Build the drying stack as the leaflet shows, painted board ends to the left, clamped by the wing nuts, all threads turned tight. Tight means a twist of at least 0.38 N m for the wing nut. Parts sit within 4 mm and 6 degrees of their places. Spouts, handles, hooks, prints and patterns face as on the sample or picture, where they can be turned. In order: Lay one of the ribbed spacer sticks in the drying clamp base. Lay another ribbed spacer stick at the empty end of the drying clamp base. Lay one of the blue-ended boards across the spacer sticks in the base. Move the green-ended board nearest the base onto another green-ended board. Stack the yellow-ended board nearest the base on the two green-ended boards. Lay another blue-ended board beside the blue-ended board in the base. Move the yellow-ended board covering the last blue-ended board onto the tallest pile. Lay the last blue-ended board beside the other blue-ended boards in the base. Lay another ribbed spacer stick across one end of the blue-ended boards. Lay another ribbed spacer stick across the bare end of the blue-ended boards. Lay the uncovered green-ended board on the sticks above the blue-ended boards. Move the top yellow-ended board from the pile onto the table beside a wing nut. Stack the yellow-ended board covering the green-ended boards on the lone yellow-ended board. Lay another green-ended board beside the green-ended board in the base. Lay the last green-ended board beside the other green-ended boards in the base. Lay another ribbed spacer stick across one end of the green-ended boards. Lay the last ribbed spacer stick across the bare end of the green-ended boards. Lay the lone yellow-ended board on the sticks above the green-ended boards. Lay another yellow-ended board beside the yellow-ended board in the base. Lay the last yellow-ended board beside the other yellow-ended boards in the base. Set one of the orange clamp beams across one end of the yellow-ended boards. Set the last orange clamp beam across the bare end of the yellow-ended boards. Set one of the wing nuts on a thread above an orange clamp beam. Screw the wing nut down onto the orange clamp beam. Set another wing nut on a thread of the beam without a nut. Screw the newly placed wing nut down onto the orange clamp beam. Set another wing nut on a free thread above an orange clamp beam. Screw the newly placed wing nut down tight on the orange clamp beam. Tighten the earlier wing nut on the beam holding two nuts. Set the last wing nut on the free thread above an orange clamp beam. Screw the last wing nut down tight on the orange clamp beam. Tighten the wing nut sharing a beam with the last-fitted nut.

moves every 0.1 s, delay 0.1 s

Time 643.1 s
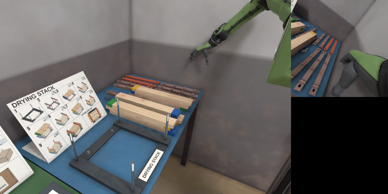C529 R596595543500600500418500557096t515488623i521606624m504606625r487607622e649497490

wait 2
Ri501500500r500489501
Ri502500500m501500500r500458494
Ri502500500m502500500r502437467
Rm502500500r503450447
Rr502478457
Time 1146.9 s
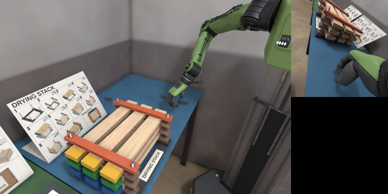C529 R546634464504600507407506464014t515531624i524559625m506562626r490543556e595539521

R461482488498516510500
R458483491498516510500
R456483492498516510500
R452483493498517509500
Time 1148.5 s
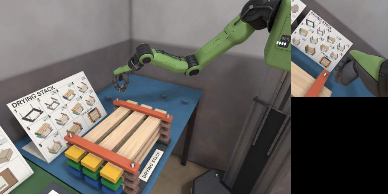C529 R470598442495600504408494539014t515531624i524558625m506562626r490543556e559575463

R496501491499498499500
R499503497
hold
hold
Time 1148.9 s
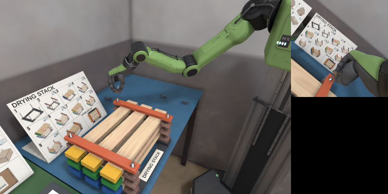C529 R468598437498600502407498536014t515531624i524558625m506562625r490543556e555573457

R500500500
hold
R500504499500500499500
R499512498500500498500
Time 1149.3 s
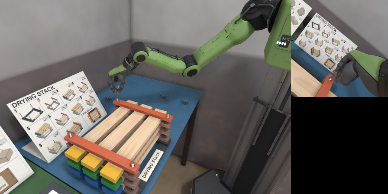C529 R467598437498600502407498536014t515531624i524558625m506562625r490543556e556573457

R499516497500499498500
R500516498500499499500
R501511499500499500500
hold
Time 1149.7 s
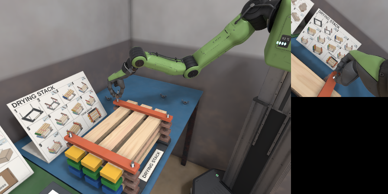C529 R467605436501600502406500535014t515531624i524558625m506562625r490543556e556574456

R500500500
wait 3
R500500499
R500501499500499499500
R500502499
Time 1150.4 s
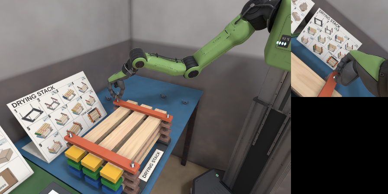C529 R467605436501600502406500535014t515531624i524558625m506562625r490543556e557575456

R500503500
R500503500
R500503500
R500503500
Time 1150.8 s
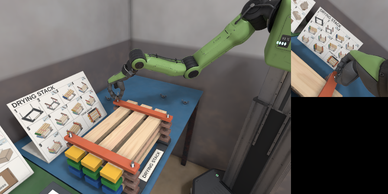C529 R467607436501600502406501534014t515531624i524558625m506562625r490543556e557575456

R500504499
R501503499500499500500
R501503500
hold
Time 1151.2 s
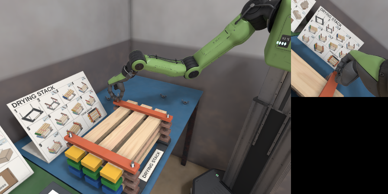C529 R467608436501600502406501534014t514531624i524558625m506562625r490543556e557575456

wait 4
Rt500505499i500498500m500497499
Rt500499500i500499500m500499500
Rt500498500i500501500m500501500
Rt500497500i500503500m500503500
Rt500497500i500504500m500504500
Rt500493500i500511500m500508500r500499502
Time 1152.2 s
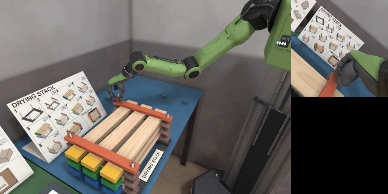C529 R467609436501600502406501533018t514528624i524559625m506563625r490543556e557575456

Rt501486500i500518500m500515500r500499505
Rt501486500i500518500m500514500r500499505
Rr500499506
Rt500496500r500499505
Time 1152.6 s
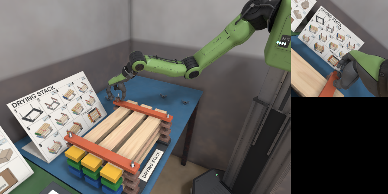C529 R467609436501600502406501533041t515519624i524574626m506575625r490542559e557575456

Rr500499504
hold
hold
hold
R491500497499500501500
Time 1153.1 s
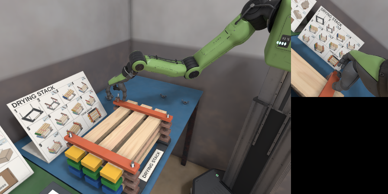C529 R467609436501600502406501533054t515512624i524581625m506581625r490540565e557575456

R483499493498499501500
R479499490498497501500
R479500491499496501500
R477500501500498500500
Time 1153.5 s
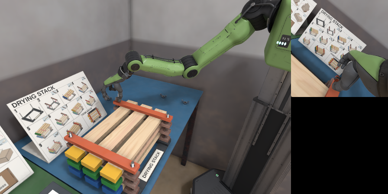C529 R461608434500600500405500531054t515512624i524581625m506581625r490540566e553572452

R476500513500502500500
R485500526501506501500t501503500
R499500533501508501500t500504500
R515500529502509501500
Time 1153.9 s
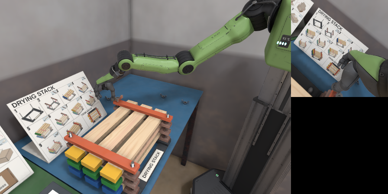C529 R453609438500600500406500533057t516510625i524581625m506581625r490540566e548566450

R527500520502508500500t497504500
R531501503501503500500
R529503488500498500500t494500499
R518503474499494499500
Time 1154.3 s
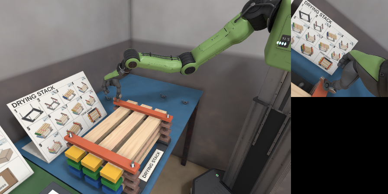C529 R461608446499600502410498543050t517516625i524581625m506581625r490540566e554571459

R504502466498491499500t498496500
R487501468498490499500t501496500
R475501478499492500500t502496500
R470500495t504498500
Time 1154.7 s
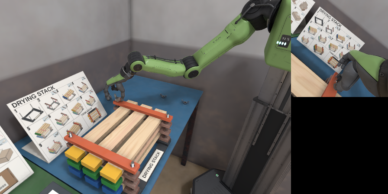C529 R464609435500600500405500532053t511513624i524581625m506581625r490540566e555574453

R472500511500501500500t504501501
R483499525501505500500t503503501
R497499533501508501500t502505501
R513500531502509501500t500505500
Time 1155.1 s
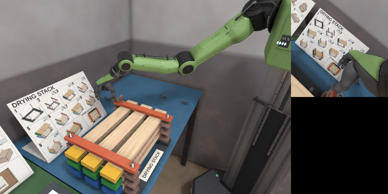C529 R453609437501600500405501532058t516508625i524581625m506581625r490540566e548566450

R524500523502508501500t498504500
R530501507t496503499
R530502491500500500500t494501499
R521504476499495499500t494498500
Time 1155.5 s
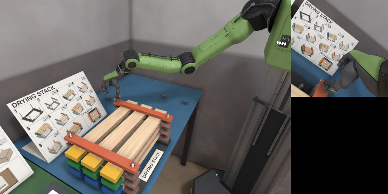C529 R459608446499600502409498542052t520514625i524581625m506581625r490540566e554571459

R507503467498491499500t497496500
R490501468498491499500t500496500
R478501475499492499500t502496500
R471500491
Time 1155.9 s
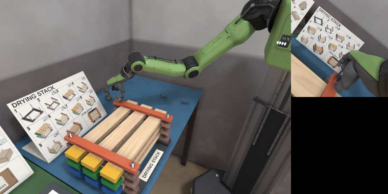C529 R464609435500600500406500533053t511513624i524581625m506581625r490540566e556574454

R471500508t504500500
R480499523500504501500t503503500
R493499532501508501500t502504500
R509499532502509501500t500505500
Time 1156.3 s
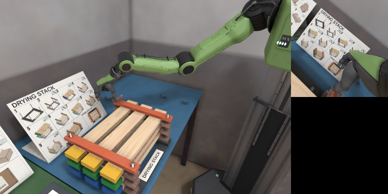C529 R453609437500600500405500532058t516508624i524581625m506581625r490540566e548567449

R522500525502509501500
R530501510t497503500
R531502495t495501500
R523504479500496499500t494499500
